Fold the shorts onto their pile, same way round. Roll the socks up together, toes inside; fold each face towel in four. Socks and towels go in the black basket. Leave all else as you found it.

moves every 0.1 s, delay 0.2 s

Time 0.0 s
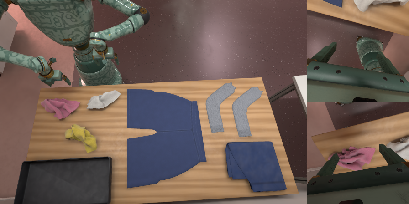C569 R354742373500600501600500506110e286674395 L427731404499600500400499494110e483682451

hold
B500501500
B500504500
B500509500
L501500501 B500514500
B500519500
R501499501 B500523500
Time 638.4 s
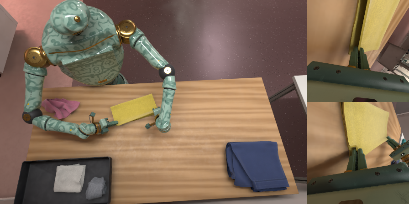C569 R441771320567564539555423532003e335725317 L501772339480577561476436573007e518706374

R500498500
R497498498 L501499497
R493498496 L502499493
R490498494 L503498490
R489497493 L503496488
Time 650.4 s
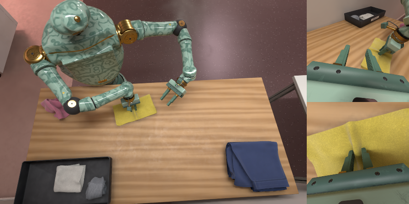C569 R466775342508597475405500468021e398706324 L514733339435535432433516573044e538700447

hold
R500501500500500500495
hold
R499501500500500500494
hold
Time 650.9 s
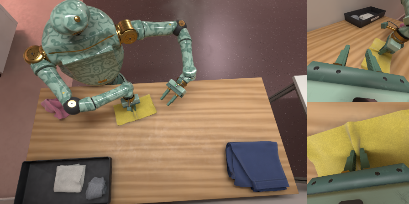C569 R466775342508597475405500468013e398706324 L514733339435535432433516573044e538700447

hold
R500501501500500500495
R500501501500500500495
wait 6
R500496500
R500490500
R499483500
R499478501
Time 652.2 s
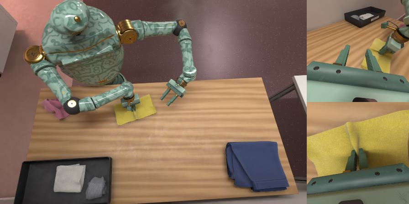C569 R466774342508597475405500468008e398706324 L514733339435535432433516573044e538700447

R500476501
R500476500
R499476500
R500477500
R500476500
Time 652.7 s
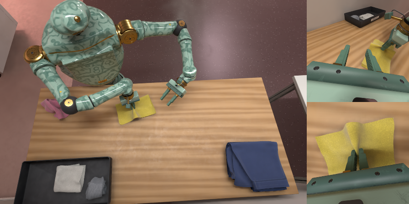C569 R466763342509597475405500468008e398699322 L514733339435535432433516573044e538700447

R500476500
R499476499
R499476499
R498477499
R498476498
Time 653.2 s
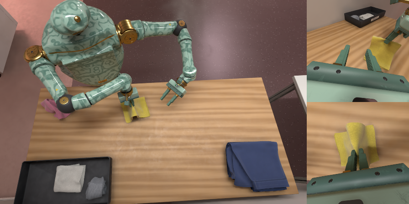C569 R466751342509597475405500468008e397690321 L514733339435534432433516573044e538700447

R499476497
R499477497
R498478496500501500500
R497479494e496490498
R495480492
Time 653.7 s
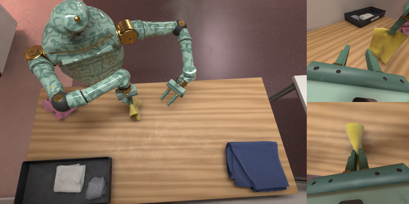C569 R466738340508597476405500468008e396682321 L514733339435534432433516573044e538700447

R495480489
R494480487
R493481486
R494485489
R496490492
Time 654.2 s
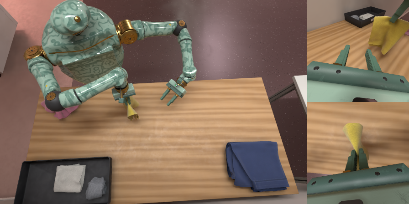C569 R464729336508597476405500468008e393676319 L514733339435534432433516573044e538700447

R498495496
hold
hold
hold
hold
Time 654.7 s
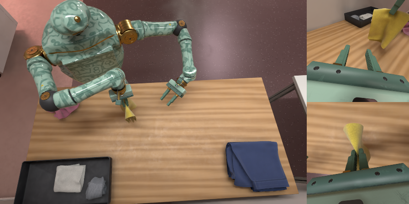C569 R462723332508597476405500468008e390673318 L514733339435535432433516573044e538700447

hold
hold
hold
hold
hold
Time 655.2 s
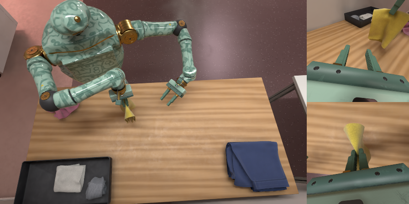C569 R462723331508597476405500468008e390673318 L514733339435535432433516573044e538700447

hold
hold
hold
hold
hold
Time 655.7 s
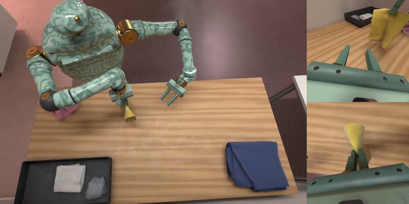C569 R462723332508597476405500468008e390673318 L514733339435535432433516573044e538700447

hold
hold
hold
hold
hold
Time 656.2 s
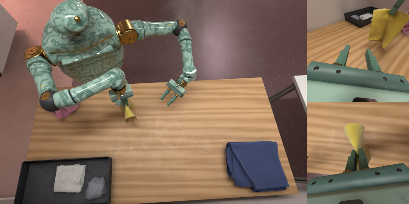C569 R462723332508597476405500468008e390673318 L514733339435535432433516573044e538700447

hold
hold
hold
hold
hold
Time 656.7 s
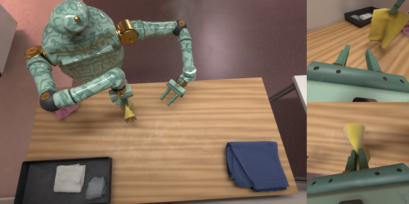C569 R462723332508597476405500468008e390673318 L514733339435535432433516573044e538700447

hold
hold
hold
hold
hold
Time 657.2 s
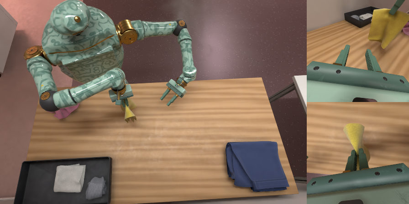C569 R462723332508597476405500468008e390673318 L514733339435535432433516573044e538700447

hold
hold
hold
R493499493
R487498485500501500500
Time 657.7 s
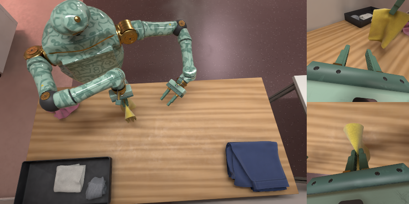C569 R462723332508597476405500468008e390673318 L514733339435535432433516573044e538700447

R480497476500502500500
R475497471500502500500
R473497469500502500500
R472497470500503501500
R472497470
